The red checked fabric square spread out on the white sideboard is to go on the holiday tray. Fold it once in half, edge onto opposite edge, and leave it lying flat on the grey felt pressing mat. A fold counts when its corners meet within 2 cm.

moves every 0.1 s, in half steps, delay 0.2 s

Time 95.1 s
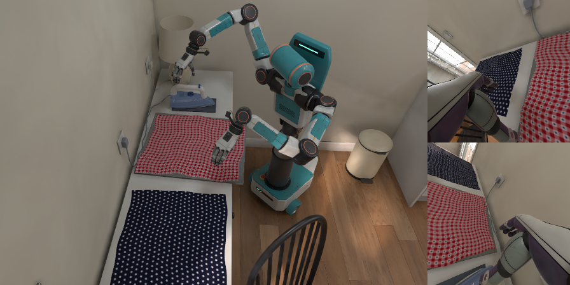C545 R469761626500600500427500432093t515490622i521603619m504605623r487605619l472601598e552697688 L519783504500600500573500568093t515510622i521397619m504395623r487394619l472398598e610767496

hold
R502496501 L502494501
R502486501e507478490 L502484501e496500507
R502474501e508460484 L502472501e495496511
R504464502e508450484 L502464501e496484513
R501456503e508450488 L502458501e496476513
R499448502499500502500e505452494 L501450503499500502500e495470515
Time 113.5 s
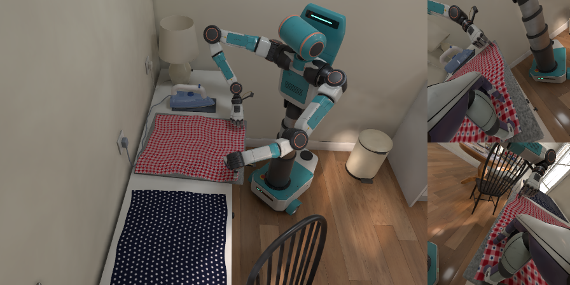C545 R550822598517599502491503400028t516505621i521559622m507536587r491532582l481533574e505718668 L536822514500600499505499400028t517495622i521441622m507464587r491469579l481468572e605772522

R502502501 L502502501
R502506501 L502506501
R502510501 L501508498
Rt499501500 L500510500
Rt498501499
R499506502t496502499
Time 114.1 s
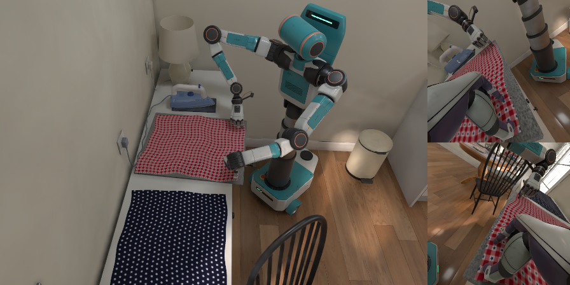C545 R550823598517598502491504400028t516505622i521559622m507536587r491532582l481533574e505718666 L536823513500600499505499400027t517495622i521441622m507464587r491469579l481468572e605772523

Rt495502499
Rt494502499
Rt493502500
Rt492502501
Rt493503500
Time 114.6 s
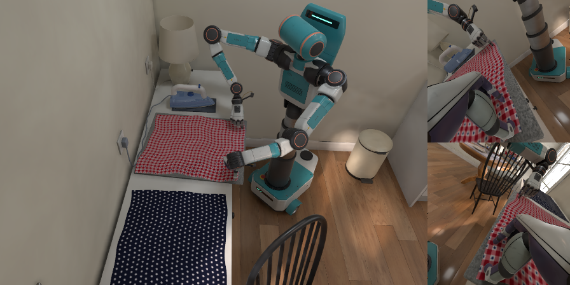C545 R550823598517598502491503400027t514506621i521559622m507536587r491532582l481533574e505718667 L536823514500600498505498400027t518495622i521441622m507464587r491469579l481468572e605772523

Rt493500500e499502493
Rt494499500 Lt500498500
Rt494497500 Lt501485501
Rt494497500 Lt503470499
Rt494496499 Lt503470499
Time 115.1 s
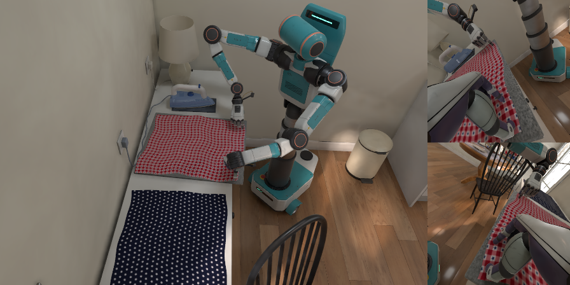C545 R550823598517598503491504401026t512506622i521559622m507536587r491532582l481533574e505717665 L536823513500600498505498400027t518494622i521441622m507464587r491469579l481468572e605772522

Rt494496499 Lt503469497
Lt503471494
Rt495498499 Lt504472493
Rt495499500 Lt503479493
Rt496501500 Lt502489496
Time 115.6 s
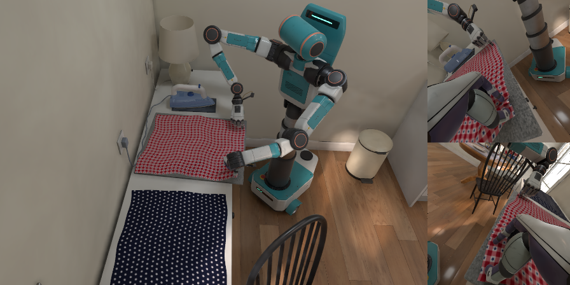C545 R550823598517598502491504401028t512505622i521559622m507536587r491532582l481533574e505717665 L536823513500600498505498400000t520462621i521441622m507464587r491469579l481468572e605772522

Rt496503501
Rt497504501
hold
Rt497502499
Rt497503498
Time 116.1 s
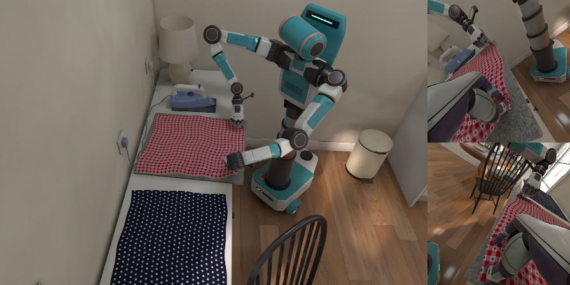C545 R550822598517598503491504401026t512507623i521559622m507536587r491532582l481533574e505717665 L536823513500600499505499400000t521455619i521441622m507464587r491469579l481468572e605772523

Rt505518499
Rt505520500
hold
L502508501
hold
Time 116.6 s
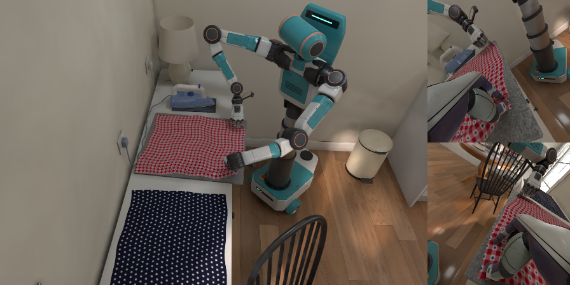C545 R550822599517598503491505401023t514510623i521559622m507536587r491532582l481533574e505716665 L536823513500600499505499400000t521455619i521440622m507464587r491469579l481468572e605772523

hold
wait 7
R499508497498500499500
R499506497
hold
hold
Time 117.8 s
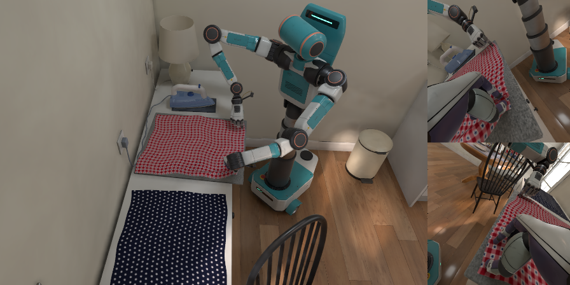C545 R550822599518598504492506401018t516515623i521559622m507536587r491532582l481533574e505716664 L536823513500600500505500400000t521455619i521440622m507464587r491469579l481468572e605772522

hold
Rt503514499
Rt503519499
hold
hold
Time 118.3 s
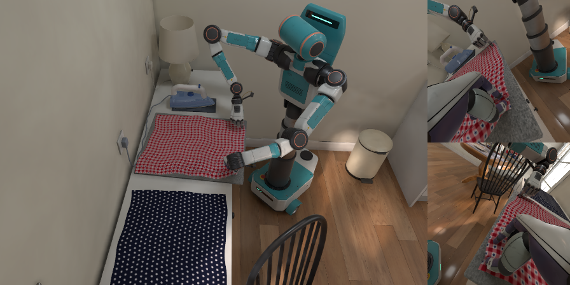C545 R550822599518598504492505400013t517519624i521559622m507536587r491532582l481533574e505716664 L536823513500600499505499400000t521455619i521440622m507464587r491469579l481468572e605772522

Rt502513498
R499508497
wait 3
Rt501512499
Rt503523494
hold
Rt502518495
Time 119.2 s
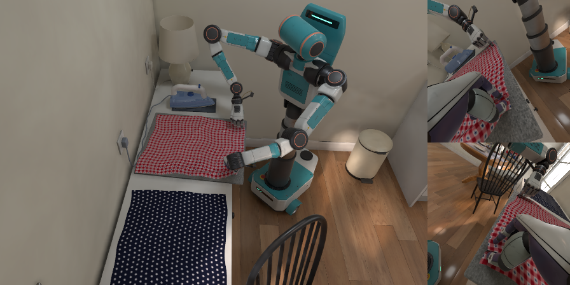C545 R550822599518598504492505400006t519526624i521559622m507536587r491532582l481533574e505716664 L536823513500600499505499400000t521455619i521440622m507464587r491469579l481468572e605772522

Rt501508497
Ri501502501
R500504500502500501500
Ri501502501
hold
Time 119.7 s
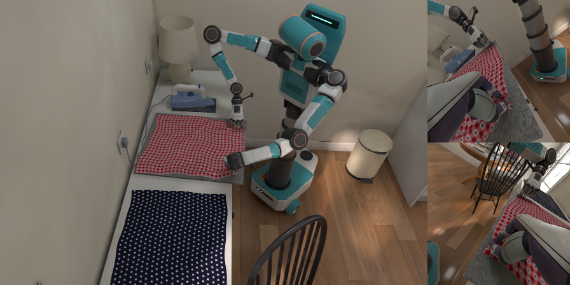C545 R550823598518598502491504400000t522544620i521559622m507536587r491532582l481533574e505717665 L536823513500600500505500400000t521455619i521440622m507464587r491469579l481468572e605772522

Ri500503501
Ri499502501
hold
Ri499502500
Ri499501500
hold
Ri500495499
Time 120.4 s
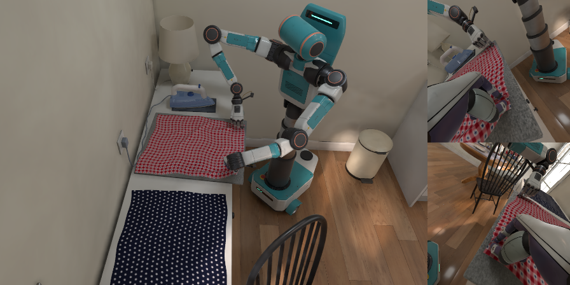C545 R550823598517598503491504400000t521545620i521559622m507536587r491532582l481533574e505717665 L536823513500600500505500400000t521455619i521440622m507464587r491469579l481468572e605772522

Ri501494499
Ri501493498
Ri501491498
Ri500492498
hold
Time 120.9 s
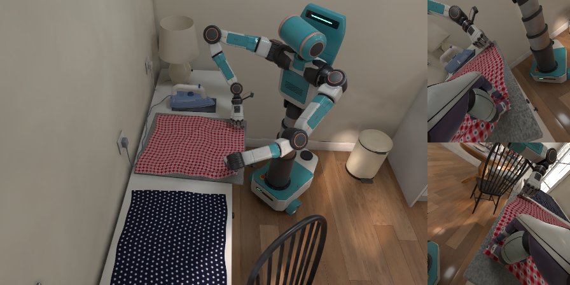C545 R550823598517598503491504400000t522544620i522558622m507536587r491532582l481533574e505717665 L536823513500600500505500400000t521455619i521440622m507464587r491469579l481468572e605772522

Ri498493498
Ri497494498
R502496501501500498500i497495499 L502502501
R501486503500498496500i498497499 L502490501e509496491
R504466502501494489500i501500500 L504468500e515488479
R504444500502490483500i502500500 L508444497e520478470
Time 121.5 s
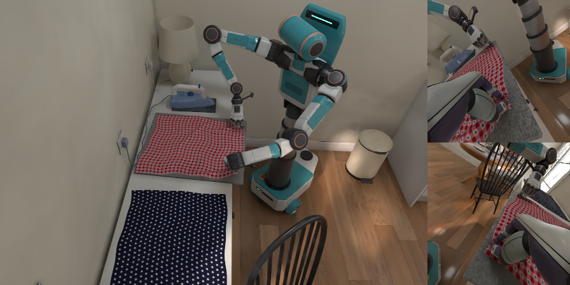C545 R550822598519598503492505400000t521544620i519558622m507536587r491532582l481533574e505715665 L536822513500600500505500400000t522453619i521438623m507464587r491469579l481468572e606772522

R504436500504488479500i502500500 L509436496e519472467
R506438501505490480500 L506438496e513476473
R504454502504492487500i500499500 L505454498
R502478501 L503478499
L502494501
